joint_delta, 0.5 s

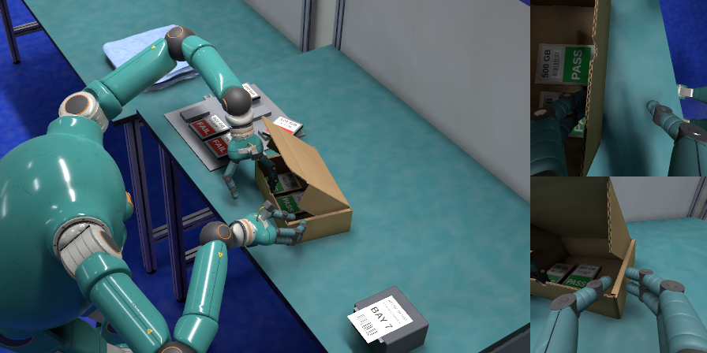R joints 60 84 -20 140 38 -55 153, 549 -180 70, 86 37 -35, 38 -92 -4, 18, tips 0 -18 145, 12 17 146, -12 17 147. L joints 130 59 -82 107 -72 66 -97, 486 -4 30, 10 -37 -92, -99 -12 -6, 79, tips 0 49 146, 12 -48 146, -12 -48 146. Torso joints 368. Base. Camera 189 -1343 1327, 18 72 -67, 97 -22 2

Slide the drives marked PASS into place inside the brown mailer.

R498497496499495500497499t500500500i500500500m500500499 L489497495504487490503501t500500500i500500500m500500500 B500500500
